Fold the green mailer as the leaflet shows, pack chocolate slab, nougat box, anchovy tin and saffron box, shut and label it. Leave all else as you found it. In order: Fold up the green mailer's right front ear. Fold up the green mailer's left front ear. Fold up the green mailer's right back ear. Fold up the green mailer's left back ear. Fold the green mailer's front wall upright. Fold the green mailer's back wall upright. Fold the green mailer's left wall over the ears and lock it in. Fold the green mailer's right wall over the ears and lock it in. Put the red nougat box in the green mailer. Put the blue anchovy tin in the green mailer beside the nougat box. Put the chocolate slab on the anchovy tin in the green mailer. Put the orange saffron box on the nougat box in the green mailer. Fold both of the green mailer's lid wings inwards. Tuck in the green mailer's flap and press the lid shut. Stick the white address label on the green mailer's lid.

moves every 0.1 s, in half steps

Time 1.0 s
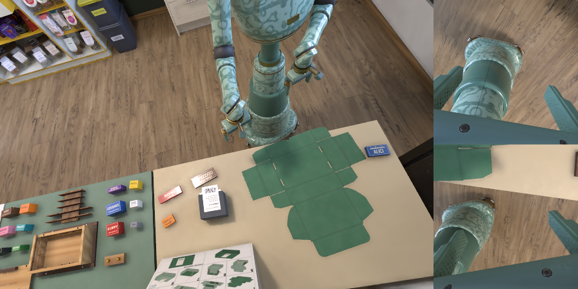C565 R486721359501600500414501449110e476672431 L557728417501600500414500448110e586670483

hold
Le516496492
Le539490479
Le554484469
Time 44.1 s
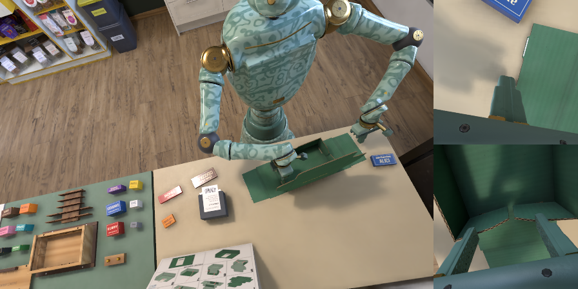C565 R528749321500600500535500406077e457694337 L626763356510597476407500464000e655686427

hold
hold
hold
L501500497
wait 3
L503516489
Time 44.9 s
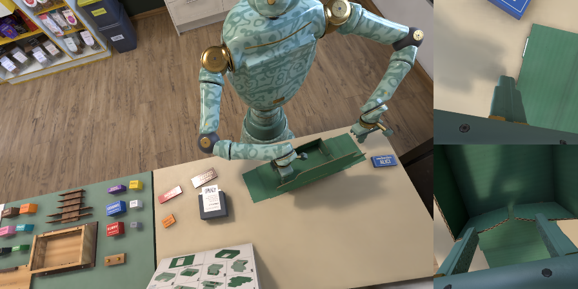C565 R528749321500600500535500406077e457694337 L626763355510597476406500465000e655686427

L506528482
L497520483
L486504488500502500500
L484502489
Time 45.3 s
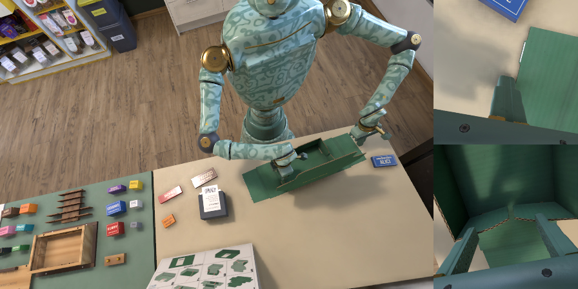C565 R528749321500600500535500406077e457694337 L625766353510597476406501465000e654688425

L488500491
L494492494498500504500
L494484494497500507500
L491474494496500509500
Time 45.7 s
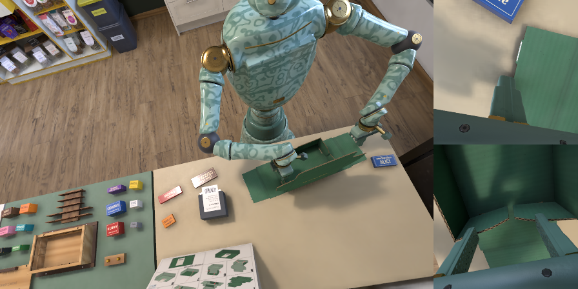C565 R528749321500600500535500406077e457694337 L624765353508597475406499465000e654688425

L488466491496500512500
L482462490495500515500
L477460488494500518500
L471462487494500518500
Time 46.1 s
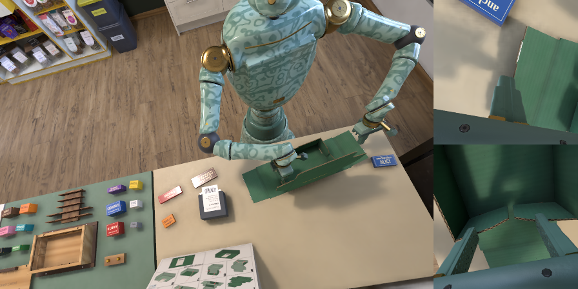C565 R528749321500600500535500406077e457694337 L622756352498596472407488466000e656685428

L468470486494500518500
L481492488493500523500
L495510491489500532500
L497518490488500533500
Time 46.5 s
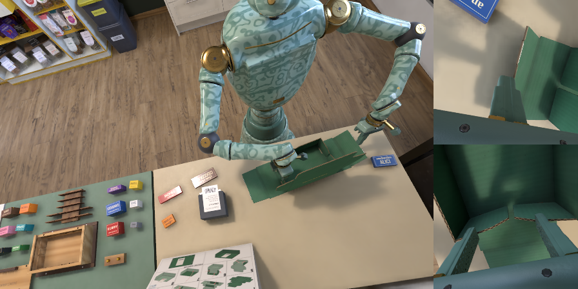C565 R528749321500600501535500406077e457694337 L619755350484593467410472467000e657684431

L490512487488498531500
L479484485493498519500
L469454484497500507500
L456440482
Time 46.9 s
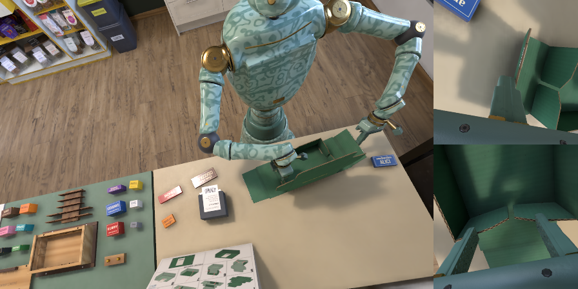C565 R528749321500600501535500406077e457694337 L614750347471588462415458469000e657684433

L448440480
L445446479501500490500e495482456
R498520497498500501500 L447454478502498480500
L448466473501496474500
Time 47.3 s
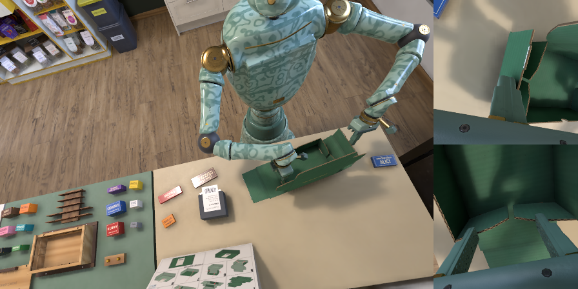C565 R528749321500600500535500406077e457694337 L603739344480590462412466467000e656681425

L452472464497496469530
L463482462494496466500
L473490463494496466540
L480498468493498469530
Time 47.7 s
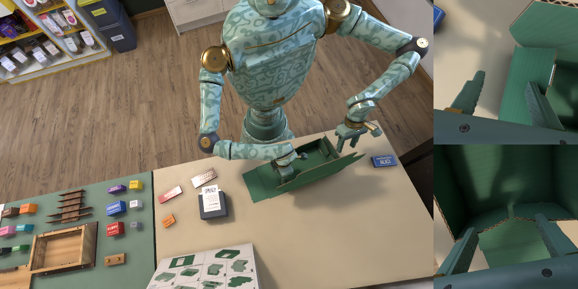C565 R528749321500600500535500406077e457694337 L596735336502591459407487466060e649680409

L483504468492498472512
L477516470493498476500
L473528474496500482508
L481522484498500489500
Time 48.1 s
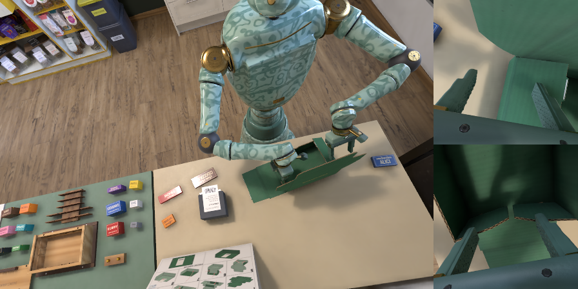C565 R528749321500600500535500406077e457694337 L591739331516588455406500466075e641682398

L495512491
L500524496
L497542495
L489550493
